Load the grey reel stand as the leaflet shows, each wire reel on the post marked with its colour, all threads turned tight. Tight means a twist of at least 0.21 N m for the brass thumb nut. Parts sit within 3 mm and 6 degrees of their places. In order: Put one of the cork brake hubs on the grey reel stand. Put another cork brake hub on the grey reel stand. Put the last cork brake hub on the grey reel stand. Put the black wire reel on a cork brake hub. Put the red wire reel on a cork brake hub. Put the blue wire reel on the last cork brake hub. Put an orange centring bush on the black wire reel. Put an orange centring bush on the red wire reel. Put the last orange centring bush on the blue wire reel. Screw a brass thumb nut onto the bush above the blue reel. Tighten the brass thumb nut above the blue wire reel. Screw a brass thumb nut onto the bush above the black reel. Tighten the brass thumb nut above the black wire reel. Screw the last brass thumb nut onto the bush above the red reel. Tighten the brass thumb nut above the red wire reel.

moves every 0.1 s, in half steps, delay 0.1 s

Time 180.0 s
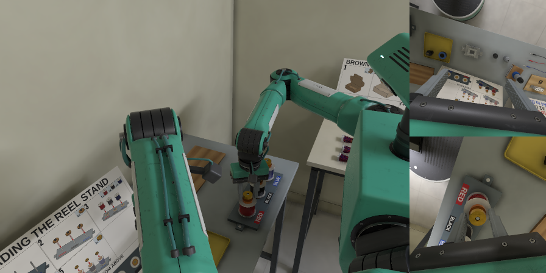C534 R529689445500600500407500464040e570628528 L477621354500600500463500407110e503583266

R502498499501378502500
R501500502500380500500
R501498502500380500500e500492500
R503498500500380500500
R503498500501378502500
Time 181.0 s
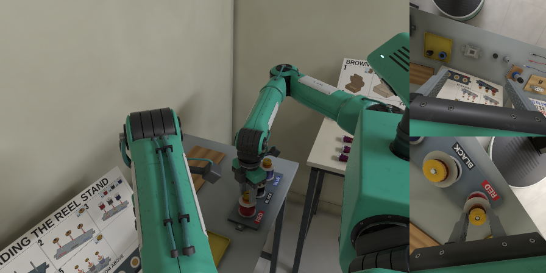C534 R529689445500600500558500419029e569624528 L477621354500600500463500407110e503583266

R503498500500500500500
R503498500500524500500
R503498500500570500500
R503498500500604500500
R503498500500614500500
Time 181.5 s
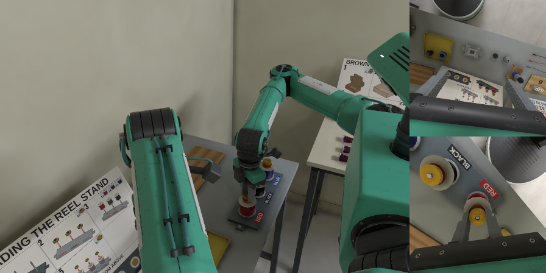C534 R529689445500600500529500404029e569626528 L477621354500600500463500407110e503583266

R503498500500616500500e499504498
R503498500500616500500
R503498500499614498500
R503498500499616498500e501506502
R502498499500616500500
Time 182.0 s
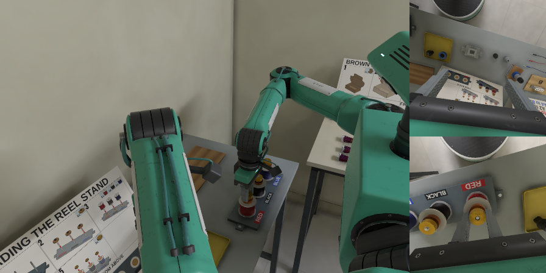C534 R529689446500600500431500427029e570627528 L477621354500600500463500407110e503583266

R502498499500616500500
R502498499500616500500
R502498499500614500500
R502498499500616500500e501504502
R502498499500616500500
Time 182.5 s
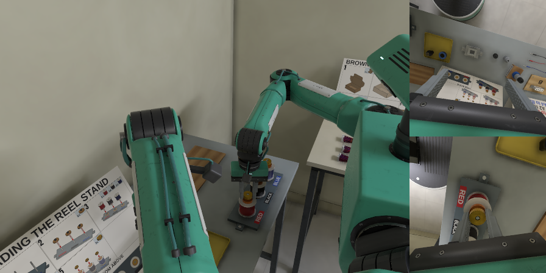C534 R529689446500600501403500524029e570629528 L477621354500600500463500407110e503583266

R502498499500614500500
R502498499497616500500
R499498498498616501500e501506502
R500498500500614500500
R500498500500616500500
